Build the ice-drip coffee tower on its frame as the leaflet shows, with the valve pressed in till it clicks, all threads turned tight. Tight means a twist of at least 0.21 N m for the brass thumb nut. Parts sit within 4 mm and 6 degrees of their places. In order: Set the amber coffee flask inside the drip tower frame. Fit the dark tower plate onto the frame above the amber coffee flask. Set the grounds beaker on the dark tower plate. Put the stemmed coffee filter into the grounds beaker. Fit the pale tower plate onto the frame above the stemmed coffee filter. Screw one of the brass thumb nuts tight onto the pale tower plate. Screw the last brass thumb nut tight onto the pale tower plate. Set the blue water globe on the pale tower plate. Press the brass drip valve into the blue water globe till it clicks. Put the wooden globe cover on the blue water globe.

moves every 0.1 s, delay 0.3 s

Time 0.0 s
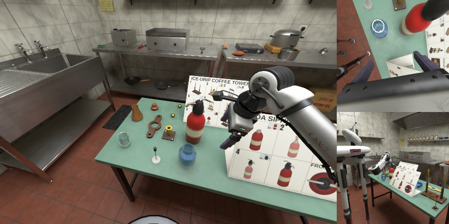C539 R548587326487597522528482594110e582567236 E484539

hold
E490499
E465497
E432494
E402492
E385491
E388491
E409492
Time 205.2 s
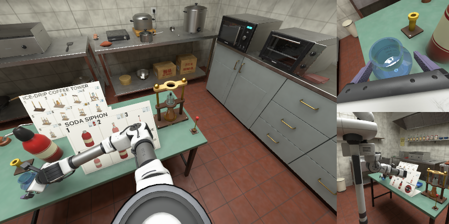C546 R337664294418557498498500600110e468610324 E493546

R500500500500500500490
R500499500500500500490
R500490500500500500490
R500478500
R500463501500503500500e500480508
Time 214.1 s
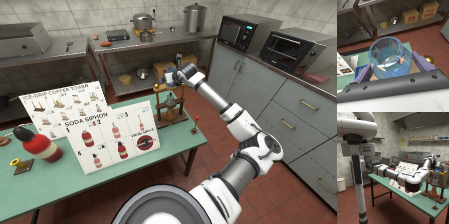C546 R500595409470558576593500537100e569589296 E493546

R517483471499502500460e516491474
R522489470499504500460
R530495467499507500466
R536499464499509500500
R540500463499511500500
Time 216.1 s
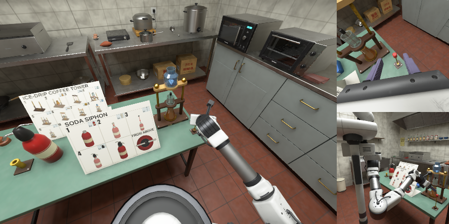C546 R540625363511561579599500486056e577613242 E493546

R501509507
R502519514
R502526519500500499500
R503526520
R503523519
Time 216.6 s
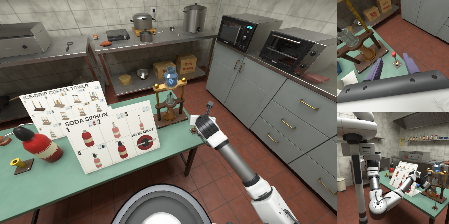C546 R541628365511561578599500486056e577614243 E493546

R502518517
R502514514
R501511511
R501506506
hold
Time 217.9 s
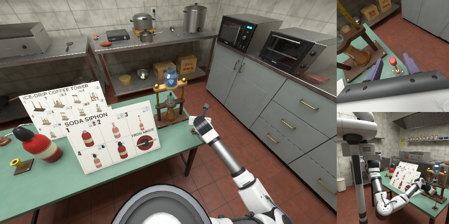C546 R542642377512561578599500486056e573621251 E493546

hold
hold
R500494500
R500485500e505490504
R498474501e508485508
R495466501e508482511
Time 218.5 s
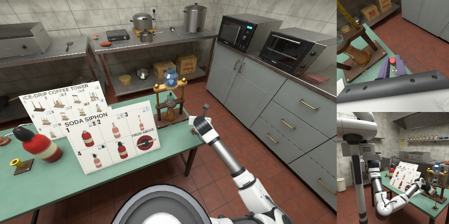C546 R542642377512561578599500485017e573621251 E493546

R489460502500499500500e508480516
R482454503500498500500e507476523
R477452504500498500500e506474528
R476451505500498500500e505472529
R475451505500497500500e503470530
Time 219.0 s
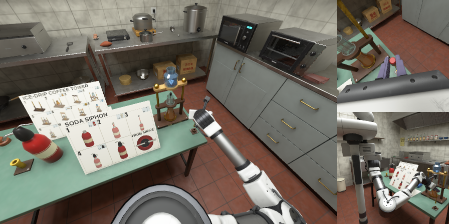C546 R540628377511561578599500486017e576614255 E493546

R476451505500497500500e501468530
R476451504501497500500
R476451504501497500500
R476451505
R476451505500498500500
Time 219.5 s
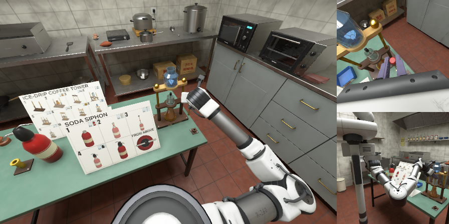C546 R528603380508561578600499491017e579598271 E493546

R476452504500497500500
R476451504500497500500
R476451505500497500500
R475451504501497500500
R476452504501498501500
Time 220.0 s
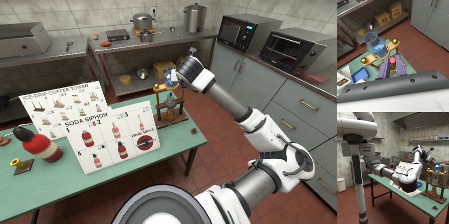C546 R515577382504561579600499495017e576581285 E493546

R477453504500498501500
R479458504500498500500
R482465503501498500500
R486473502501498500500
R491481501
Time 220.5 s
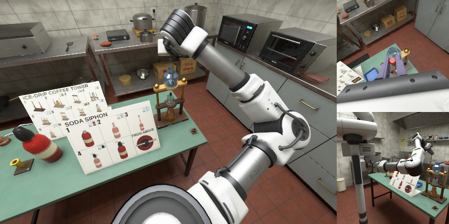C546 R503552384500561579600500500017e568562297 E493546

R496489501
R498496500
hold
hold
hold
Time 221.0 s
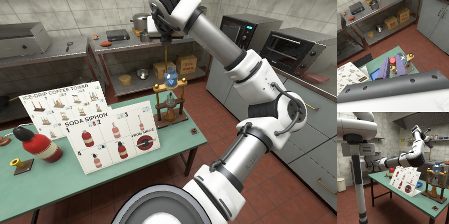C546 R496539385498561579600500503017e562553301 E493546

R503501511
R506501523
R509502532
R510502535
R509502534
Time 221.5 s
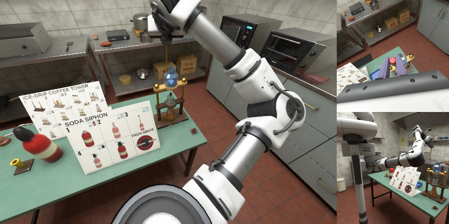C546 R497539388498561579600500502017e562553302 E493546

R509503530
R506507520
R503511511
R501515504
R500517501
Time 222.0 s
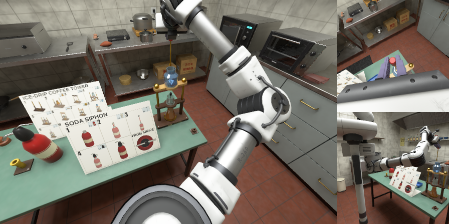C546 R502541405498561579600500503017e557554307 E493546

R500523500
R501529500
R500532499
R500532499
R500530500499500500500
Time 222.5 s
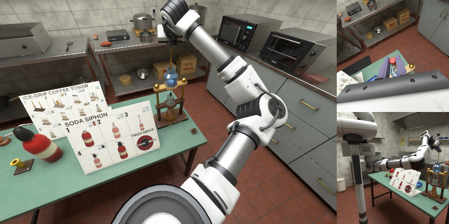C546 R502550406498561579600500502017e559559307 E493546

R500528500
R500523500
R500519500
R500516500
R500515500
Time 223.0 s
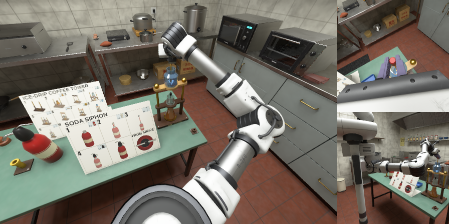C546 R502566406498561579600500502017e562568305 E493546

R500515500
R500513499
R500512499
R500516500
R500517502
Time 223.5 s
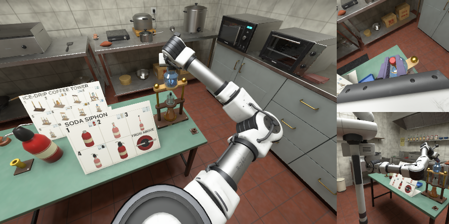C546 R502574406498561579600500502017e563574304 E493546

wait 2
R500510502
R500504502
R500499502
R500495501
R500494500
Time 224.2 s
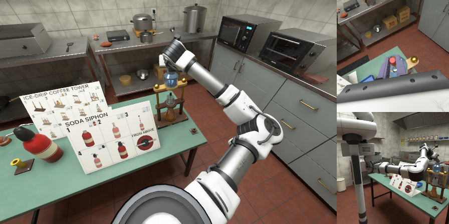C546 R502574406498559581600500502017e564575304 E493546

hold
hold
hold
R500502499
R500505499500500500510
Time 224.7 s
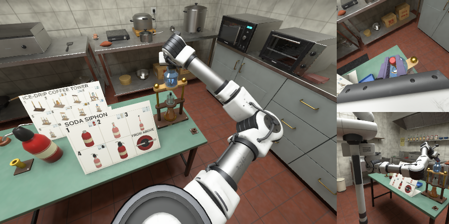C546 R502573406498561579600500502017e563573304 E493546

R500505499500500500505
hold
hold
R500499499
R500494493
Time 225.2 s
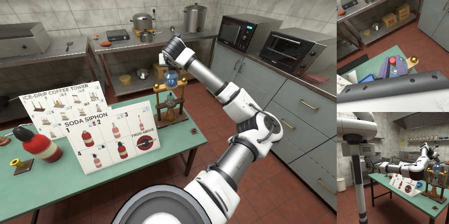C546 R502574406498561579600500502019e563574304 E493546

R500489486
R501484480
R501482478500500500540
R501476482500500500540
R500471488500500500540
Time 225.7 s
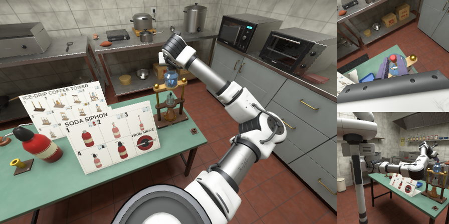C546 R502571402498561579600500502022e564573303 E493546

R500467495500500500540
R500469499499500500536
R500475500
R500483500
R500492500
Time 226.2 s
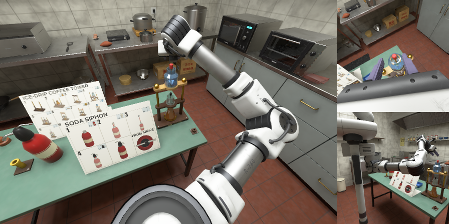C546 R503557395498561579600500502057e566565301 E493546

hold
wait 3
B501501501
B502504506
B503508512
B505513519
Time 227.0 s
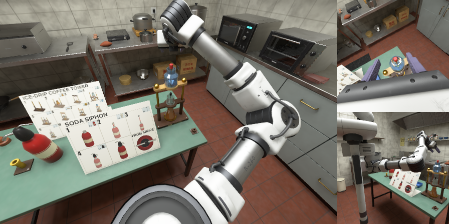C546 R502551395498562579600500502072e564560302 E493546

B507517525
B508521531
B509525536
B511529542
B512532547
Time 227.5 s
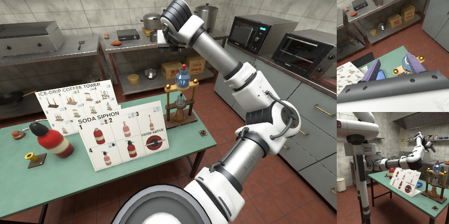C546 R502551395498562579600500503072e566561301 E493546

B513535551
B514538555
B515541559
B515543562
B516544564
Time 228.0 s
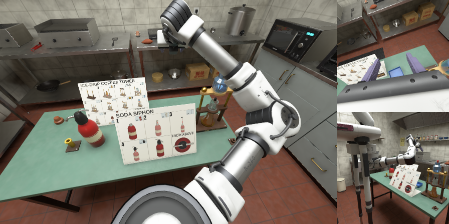C546 R502551395498562579600500503072e568560300 E493546

B516545566
B516546568
B516547568
B516547568
B516546567
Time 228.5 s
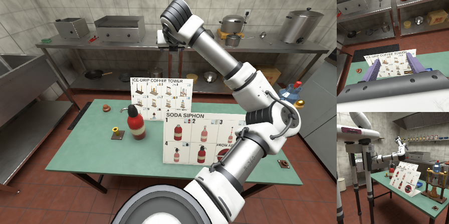C546 R502551395498562579600500502072e569560299 E493546

B516545565
B516544563
B515542561
B514539558
B514537554
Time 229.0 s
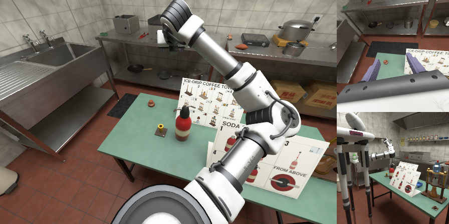C546 R502551395498562579600500502072e569560299 E493546

B513534550
B512531546
B510527541
B509524535
B508520528
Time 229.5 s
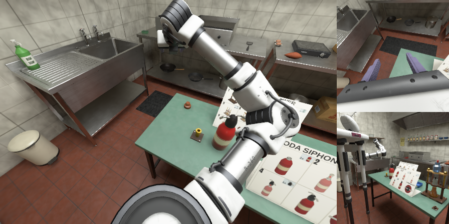C546 R502551395498562579600499502072e568560300 E493546

B506516522
B504511517
B503506511
hold
hold
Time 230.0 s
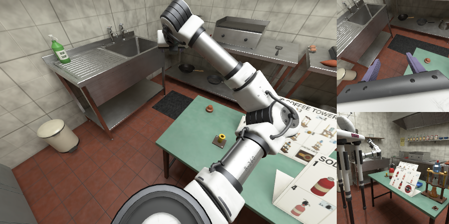C546 R502551395499562579600499502072e566560301 E493546

hold
hold
hold
hold
hold
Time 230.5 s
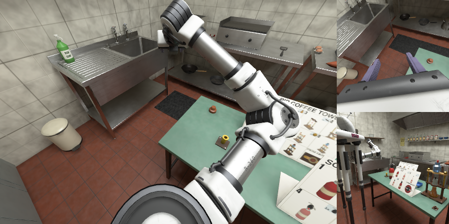C546 R502551395498562579600500502072e564560302 E493546

hold
R506508501500501500500
R514518503
R523529506501503500500
R529537507501504500500
R532542508501504500500
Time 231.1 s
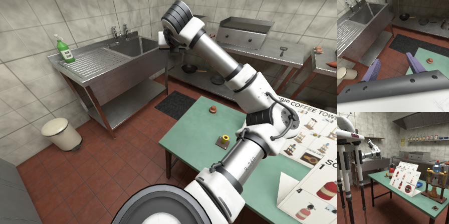C546 R504553396499562579600500502072e565561301 E493546

R533543508501504500500
R533544508501504500500
R534544508501504500500
R534544508501504500500
R534543507501504500500
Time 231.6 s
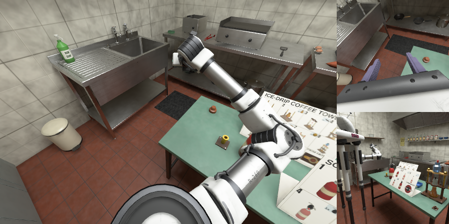C546 R519573399504560580600500495072e571575294 E493546

R534543507501504500500
R533544508501504500500
R533544508501504500500
R534544507501504499500
R534543507501504499500
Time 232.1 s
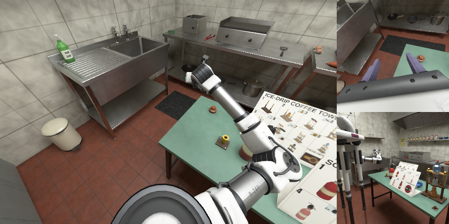C546 R537596403510559580599500488072e575591285 E493546

R534543507501504500500
R533543508502504500500
R533544508502504500500e495520492
R534544507501504499500
R534543507501504499500
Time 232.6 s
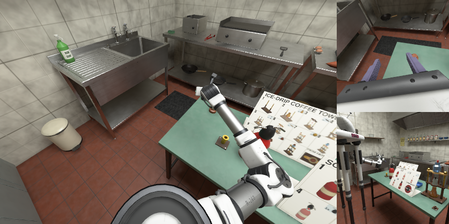C546 R555619407516557580598500481072e574604278 E493546

R532542507501504500500
R531540507501504500500
R526534506501504500500
R521528504501503500500
R515519503e497504502
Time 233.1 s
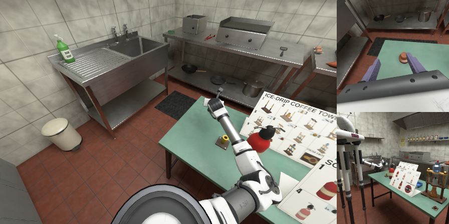C546 R573642411522555580596500474072e571615275 E493546

R510513502500501499500e499501502
R505505501500501499500
hold
hold
R500500500
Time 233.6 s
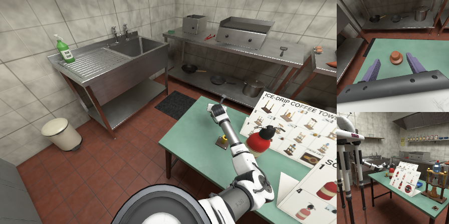C546 R582653413525554580595500470072e568619277 E493546

R500502501
R502509505
R505517510
R507523515
R507524517
R506521516
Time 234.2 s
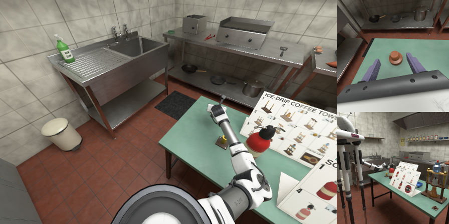C546 R582656415526554580595500470072e567619278 E493546

R506516515
R505511513
R503508511
R502505506
hold
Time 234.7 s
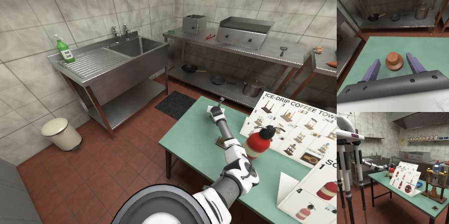C546 R586666423525555580595500470072e562619287 E493546

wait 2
R500500500
hold
R500500500500500500460
R500500500500500500460
R500500500500500500460
R500500500500500500460
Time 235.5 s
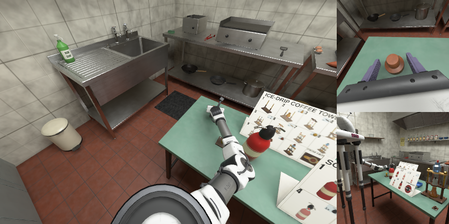C546 R586668425525555580595500470072e560619291 E493546

R500500500500500500460
R500500500500500500461
hold
hold
R500495500
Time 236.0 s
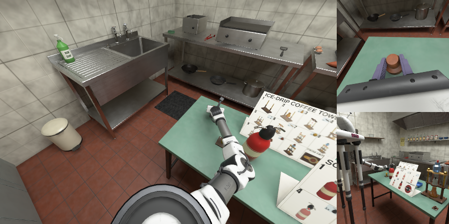C546 R586668425526555580595500470035e560619291 E493546

R500485500
R500473500e510488496
R500462500e513483496
R500454500e513481496
R500450500500500501500e513478497
R500448501e512476498
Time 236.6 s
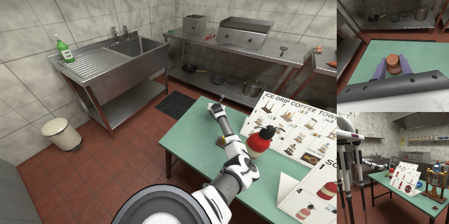C546 R586660425526554580595500470035e562616290 E493546

R501447500e511476500
R500448500e510475500
R500447501e509472500
R500447501
R501447500500501500500
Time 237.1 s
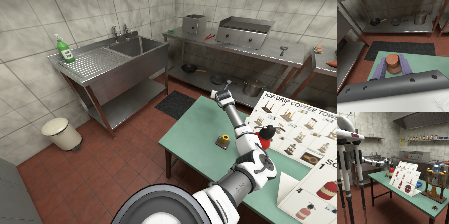C546 R586634425525555580595501470035e569605288 E493546

R500447500
R499447501
R500448501
R501450500
R501454499
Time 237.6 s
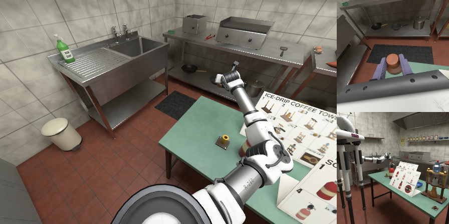C546 R586606425526555580595500469035e572591290 E493546

R500461500
R500471500
R500480500
R500488500
hold
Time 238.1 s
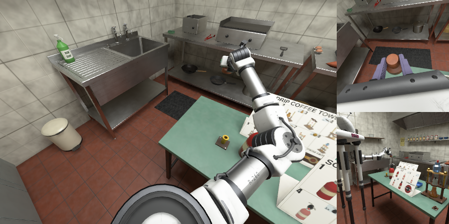C546 R586582425526555580595500469035e572578292 E493546

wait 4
R501500500
hold
hold
hold
B499499497
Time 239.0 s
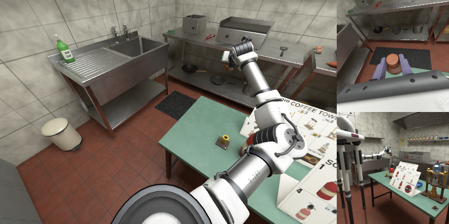C546 R587578425526555580595500469035e572574293 E493546

B498498490
B496496479
B493495468
B490493457
B488491448
B486489440
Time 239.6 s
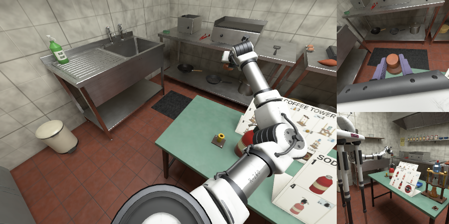C546 R587578425526555580595500469035e570574294 E493546

B484489433
B483488427
R500499499 B482488423
B482487421
B482487421
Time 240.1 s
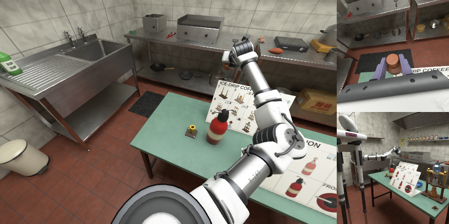C546 R587578425526555580595500469035e568574295 E493546

B482487423
B483488426
B484489430
B485490436
B487490444
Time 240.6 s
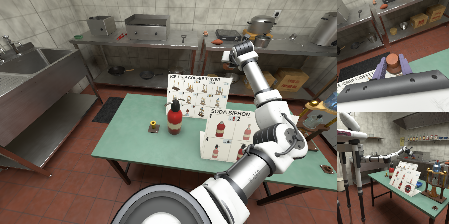C546 R587578425525555580595500469035e568574296 E493546

B489492453
B492493462
B494495473
B497497484
hold
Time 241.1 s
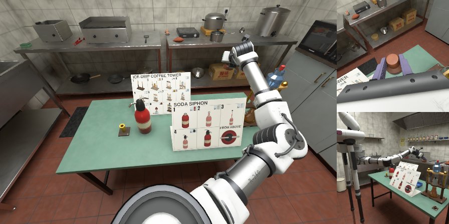C546 R587578425525555580595501469035e569574294 E493546

hold
hold
hold
hold
R506495494500503500500
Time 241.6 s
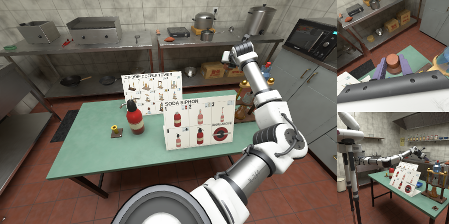C546 R587578425526555580595500469035e572574293 E493546

R513490488500506500500
R521484480500509500500
R526480474500511500500
R530478470500513500500
R532476469500514500500
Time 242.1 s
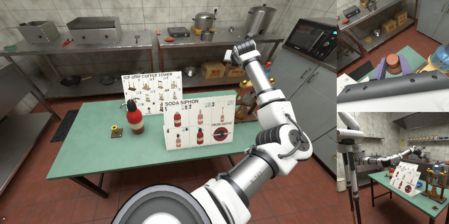C546 R590576422530555578593500464035e573573291 E493546

R531477470500514500500
R529478471500513500500
R525481475500511500500
R519484480500509500500
R514489486499506500500
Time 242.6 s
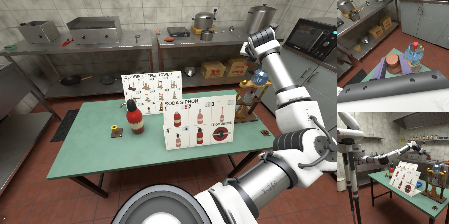C546 R606564406548554569582500443035e576567283 E493546

R509493491499504500500
R505497496
R502499498
hold
hold
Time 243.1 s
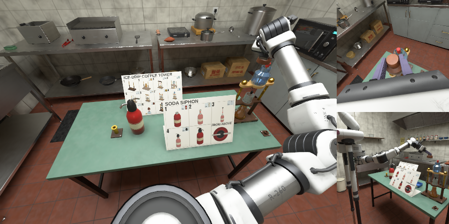C546 R614557398556555562575500433035e578562279 E493546

hold
hold
R499500501
hold
R499500501
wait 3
